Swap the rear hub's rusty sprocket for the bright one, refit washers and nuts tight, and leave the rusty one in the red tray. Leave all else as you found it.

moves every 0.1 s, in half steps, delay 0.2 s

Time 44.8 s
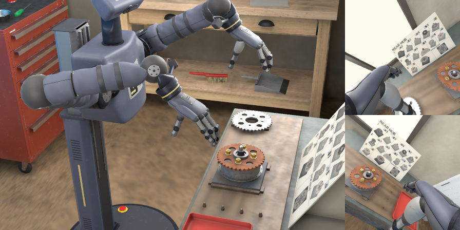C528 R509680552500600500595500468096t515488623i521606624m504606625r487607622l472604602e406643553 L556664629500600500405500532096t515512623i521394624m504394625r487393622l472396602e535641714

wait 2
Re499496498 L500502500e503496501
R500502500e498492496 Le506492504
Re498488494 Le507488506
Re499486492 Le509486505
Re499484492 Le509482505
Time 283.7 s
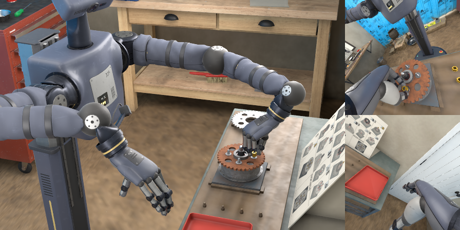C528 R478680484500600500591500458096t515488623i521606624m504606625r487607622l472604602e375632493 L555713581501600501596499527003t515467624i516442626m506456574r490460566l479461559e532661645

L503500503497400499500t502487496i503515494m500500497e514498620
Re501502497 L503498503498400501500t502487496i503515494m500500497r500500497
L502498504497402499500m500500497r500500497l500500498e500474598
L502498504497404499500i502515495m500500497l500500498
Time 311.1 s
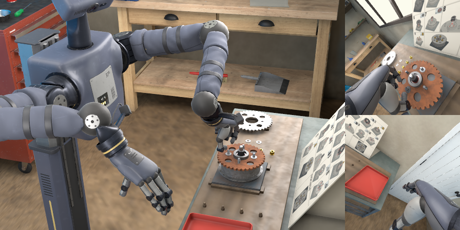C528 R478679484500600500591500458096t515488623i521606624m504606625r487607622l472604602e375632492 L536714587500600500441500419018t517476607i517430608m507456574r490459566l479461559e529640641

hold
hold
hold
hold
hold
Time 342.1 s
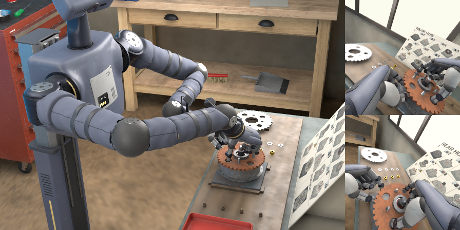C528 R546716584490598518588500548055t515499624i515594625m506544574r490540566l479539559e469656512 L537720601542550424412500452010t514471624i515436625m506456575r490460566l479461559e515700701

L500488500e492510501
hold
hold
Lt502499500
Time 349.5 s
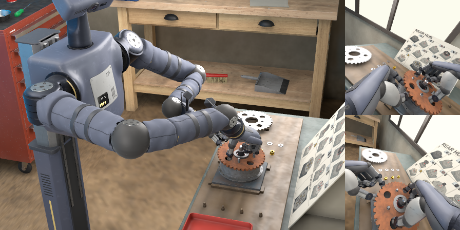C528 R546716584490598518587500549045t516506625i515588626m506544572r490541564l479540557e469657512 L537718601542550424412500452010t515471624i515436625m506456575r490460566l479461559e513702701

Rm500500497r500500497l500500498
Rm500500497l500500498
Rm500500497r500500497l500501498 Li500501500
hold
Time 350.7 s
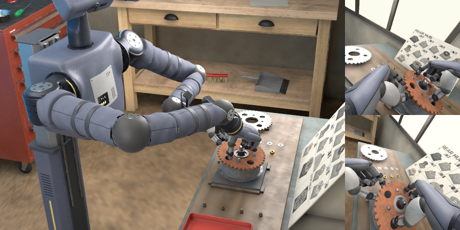C528 R546714584495600509587500548045t515506625i515588626m506545563r490542556l478542551e470652513 L537718601542550424412500452010t517471625i515436625m506456575r490460566l479461559e513702701

R500482500
R500484500
hold
Lt499500500
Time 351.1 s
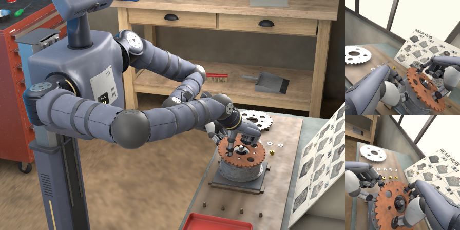C528 R546711584495600509587500548045t515506625i515588626m506545563r490543556l478542551e470650513 L537718601542550424412500452010t516470624i515436625m506456575r490460566l479461559e513702701

hold
hold
hold
R498496501
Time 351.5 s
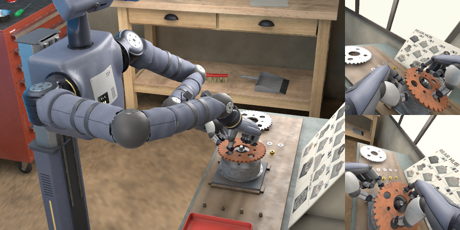C528 R546711584495600509587500549045t514506625i515588626m506545563r490543556l478542551e470650513 L537718601542550424412500452010t515470624i515436625m506456575r490460566l479461559e513702701

hold
hold
hold
Rt503537493
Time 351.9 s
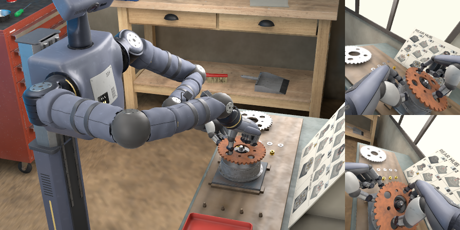C528 R546711584495600509587500549045t514506625i515588626m506545563r490543556l478542551e470650513 L537718601542550424412500452010t515470624i515436625m506456575r490460566l479461559e513702701

hold
R498494501
Re501492502
hold
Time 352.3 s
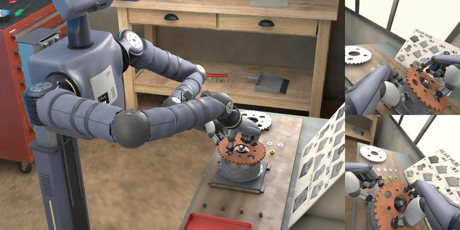C528 R546711584495600509587500549045t514506625i515588626m506545563r490543556l478542551e470650513 L537718601542550424412500452010t515470624i515436625m506456575r490460566l479461559e513702701

hold
hold
R497492499
R497486499t504537494
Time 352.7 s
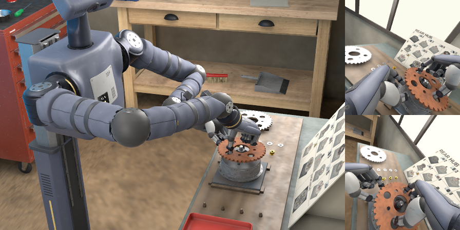C528 R546711584495600509587500549045t514506625i515588626m506545563r490543556l478542551e470649513 L537718601542550424412500452010t515470624i515436625m506456575r490460566l479461559e513702701

R498476501 L495498504
R498466501 L493496509
R498454494500502500500 L493496520500502500500
R495448487500504500500 L494494533503504501500
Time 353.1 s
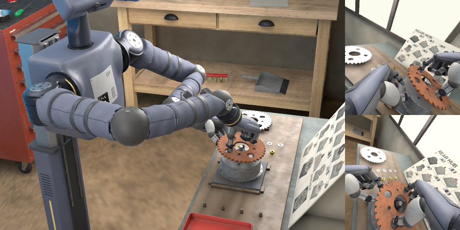C528 R546706584496600509587500548045t515506625i515588626m506545563r490543556l478542551e469648513 L536718602542550424412500452010t515470624i515436625m506456575r490460566l479461559e513702702

R485460465500506500500e475476478 L505492548506512504500
R477476440500506500500e459484461 L517490556510522504500
R472488423500506500500e452496453 L525490559515530505500
R469494416500508500500e444500450 L526490556518534506500
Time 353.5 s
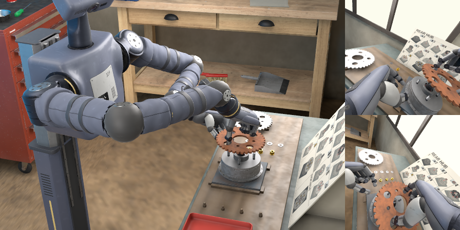C528 R543699577496600509589500545045t516506625i515588626m506545563r490543556l478542551e464643508 L538717611534554423408500460010t515470624i515436625m506456575r490460566l479461559e510691716

R466496410500510500500e440502451 L525490554518534506500
R467496407500510500500e437504453 L526492552517532504500
R467496406501510502500e436506457 L525492548516532502500
R465496406499512503500e436506462 L526492546516532502500
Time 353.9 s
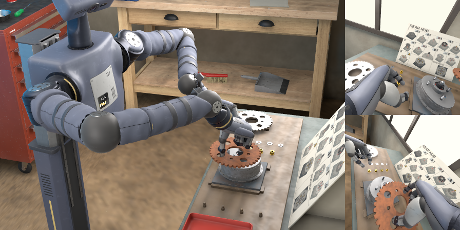C528 R536699555497600509592499538045t516506625i515588626m506545563r490543556l478542551e451644497 L543715624510566426401500487010t515470624i515436625m506456575r490460566l479461559e501671733

R465496408498512501500e433504465 L525494544516532502500
R467494407500510500500e435508469 L524492542517532499500
R467496407500510500500e434508473 L524492542516534497500
R465498408500512500500e439508478 L525494539516534497500
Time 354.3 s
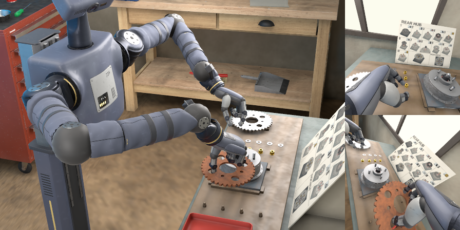C528 R529699537497600509595500531045t516506625i515588626m506545563r490543556l478542551e436646489 L547714633495574433400500508010t515470624i515436625m506456575r490460566l479461559e494661739

R466500410500512500500e442514481 L525494537516532497500
R469504411500510500500e448514485 L523492538517532495500
R469526417498508501500e451516488 L521494539517534493500
R473546431498508501500e464520491 L521494539517534493500
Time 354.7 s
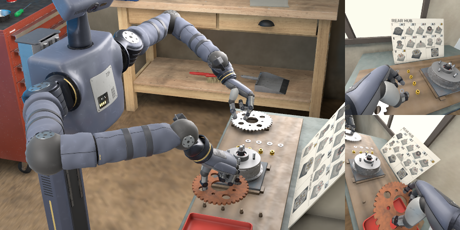C528 R522701514498600510598499522045t516506625i515588626m506545563r490543556l478542551e423649485 L553713643481583448406500534010t515470624i515436625m506456575r490460566l479461559e492659740

R482562453500508500500e478526494 L522494536515534494500
R491568473500508500500e495524498 L523494538514534492500
R495562489e497518499 L523494540515534489500
R499546498500502500500 L522496541515534489500
